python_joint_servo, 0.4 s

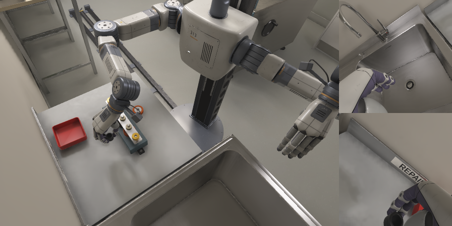R joints 92 14 -89 81 -125 85 -100, 654 -10 924, -1 0 -100, 98 -22 -1, 17, tips 15 28 124, 23 61 125, 6 60 124, -10 43 56, -22 42 51. L joints -51 77 103 118 97 -103 16, 323 480 1110, 0 0 -100, -100 0 0, 96, tips 15 12 123, 21 -106 124, 4 -106 125, -13 -107 122, -28 -104 102. Torso joints 595. Base. Camera 833 411 1673, -46 -36 -81, -67 74 5
right.servo_j([1.604, 0.243, -1.546, 1.406, -2.173, 1.492, -1.745])
right.gripper.move(0.017)
right.move_thumb(0.015, 0.028, 0.124)
right.move_index(0.023, 0.061, 0.125)
right.move_middle(0.006, 0.060, 0.124)
right.move_ring(-0.010, 0.043, 0.056)
right.move_little(-0.022, 0.042, 0.051)
left.servo_j([-0.884, 1.337, 1.791, 2.065, 1.688, -1.803, 0.273])
left.gripper.move(0.096)
left.move_thumb(0.015, 0.012, 0.123)
left.move_index(0.021, -0.106, 0.124)
left.move_middle(0.004, -0.106, 0.125)
left.move_ring(-0.013, -0.107, 0.122)
left.move_little(-0.028, -0.104, 0.102)
torso.move(0.595)
base.move(0.000, 0.000, 0.000)

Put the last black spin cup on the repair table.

right.servo_j([1.520, 0.234, -1.582, 1.358, -2.250, 1.408, -1.732])
right.gripper.move(0.002)
right.move_thumb(0.019, 0.056, 0.113)
right.move_index(0.021, 0.045, 0.119)
right.move_middle(0.005, 0.049, 0.119)
right.move_little(-0.021, 0.041, 0.051)
left.servo_j([-0.881, 1.343, 1.796, 2.060, 1.690, -1.810, 0.274])
torso.move(0.593)
